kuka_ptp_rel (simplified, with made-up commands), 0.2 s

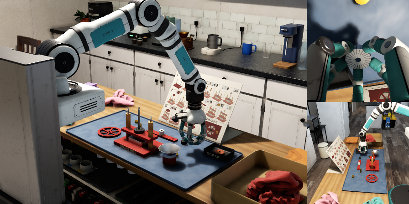R joints 18 62 84 0 33 -32, 621 -177 67, 0 0 -100, 97 26 0, 36, tips 0 -25 147, 24 -8 146, 16 22 146, -15 22 146, -25 -8 147. Torso joints 880. Base. Camera -710 -1021 804, 73 59 -34, 63 -78 0

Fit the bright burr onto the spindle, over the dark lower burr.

PTP_REL {A1 -1.65, A2 -5.95, A3 5.83, A4 0.00, A5 0.11, A6 0.09}
GRIP(21.8)
